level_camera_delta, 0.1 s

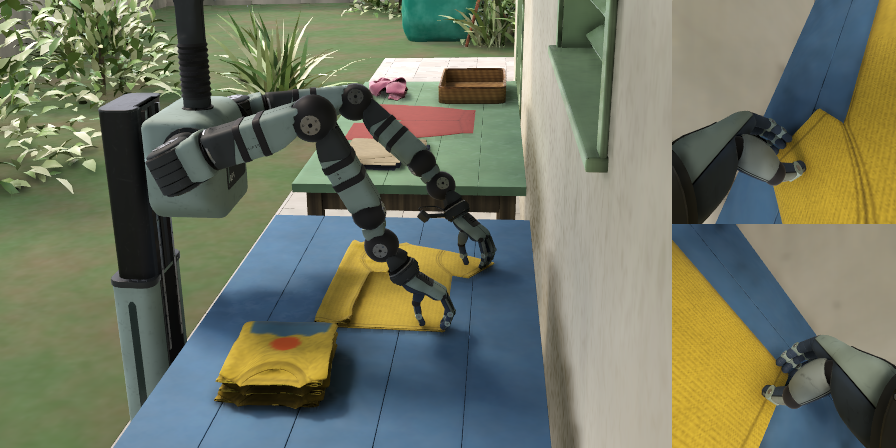R 171 825 1670, 3 100 0, 99 -3 -15, 30, tips 13 18 105, 18 61 105, 4 60 105, -11 61 102. L 302 824 1976, 3 100 -2, -77 4 63, 30, tips 13 -18 104, 18 -61 105, 3 -61 105, -11 -61 103. Base. Camera 1640, -1 34 94, 100 4 0

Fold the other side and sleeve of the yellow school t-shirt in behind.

R500501500500500500499t500500500i500500500m500500500r500500500 L501500500500500500501t500500500i500500500m500501500r500500500 B500500500
